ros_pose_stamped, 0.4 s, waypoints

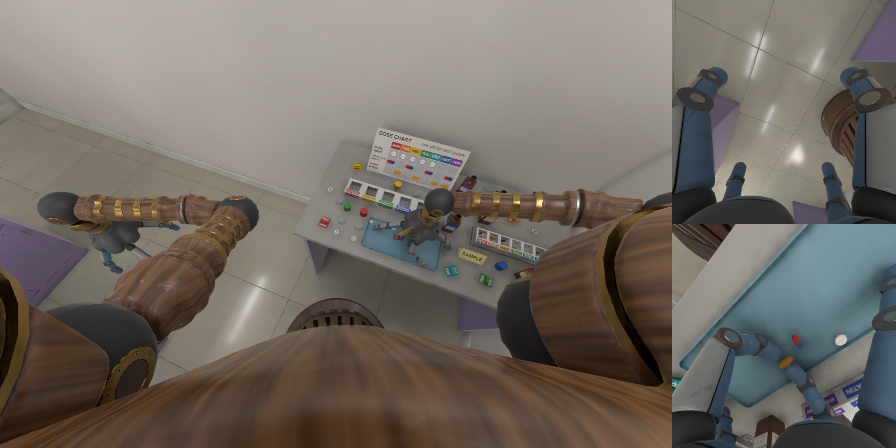R 420 -329 5, 1 0 -100, 93 -37 1, 18, tips 0 -20 163, 146 0 157, 0 18 161, -146 0 157. L 437 651 71, 0 0 -100, 69 -73 0, 195, tips 0 110 179, 110 0 179, 0 -110 179, -110 0 179. Camera 98 -5 841, 44 -3 -90, -8 -100 0
right_pose: {position: {x: 0.4203, y: -0.3285, z: 0.0049}, orientation: {x: 0.828, y: 0.561, z: 0.003, w: 0.002}}
right_gripper: {position: 0.0181}
right_thumb: {thumb_x: 0.0000, thumb_y: -0.0198, thumb_z: 0.1630}
right_index: {index_x: 0.1461, index_y: -0.0001, index_z: 0.1573}
right_middle: {middle_x: -0.0004, middle_y: 0.0179, middle_z: 0.1610}
right_ring: {ring_x: -0.1461, ring_y: 0.0001, ring_z: 0.1574}
left_pose: {position: {x: 0.4367, y: 0.6512, z: 0.0711}, orientation: {x: -0.929, y: -0.370, z: -0.001, w: 0.002}}
left_gripper: {position: 0.1954}
left_thumb: {thumb_x: 0.0000, thumb_y: 0.1097, thumb_z: 0.1789}
left_index: {index_x: 0.1098, index_y: 0.0000, index_z: 0.1788}
left_middle: {middle_x: 0.0000, middle_y: -0.1098, middle_z: 0.1788}
left_ring: {ring_x: -0.1098, ring_y: 0.0000, ring_z: 0.1788}

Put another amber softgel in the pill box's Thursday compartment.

right_pose: {position: {x: 0.4193, y: -0.3285, z: 0.0028}, orientation: {x: 0.828, y: 0.561, z: 0.000, w: -0.002}}
right_gripper: {position: 0.0074}
right_thumb: {thumb_x: 0.0000, thumb_y: -0.0121, thumb_z: 0.1630}
right_index: {index_x: 0.1462, index_y: -0.0001, index_z: 0.1572}
right_middle: {middle_x: -0.0004, middle_y: 0.0138, middle_z: 0.1626}
right_ring: {ring_x: -0.1461, ring_y: 0.0001, ring_z: 0.1573}
left_pose: {position: {x: 0.4369, y: 0.6511, z: 0.0713}, orientation: {x: -0.929, y: -0.370, z: -0.001, w: 0.002}}
